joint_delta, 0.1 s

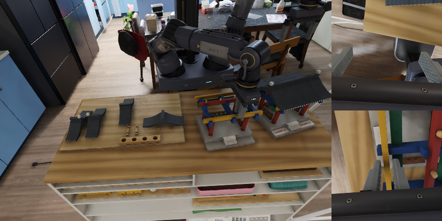R joints -18 66 27 38 -41 92 127, 607 26 162, 0 0 -100, -100 1 0, 18. L joints 1 -5 -10 94 -20 87 -10, 340 372 287, 0 0 -100, 0 -100 0, 110. Torso joints 539. Base. Camera 1066 -274 650, -73 5 -68, 14 99 -8

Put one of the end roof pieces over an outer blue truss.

R484486496451509558477510 B500500500
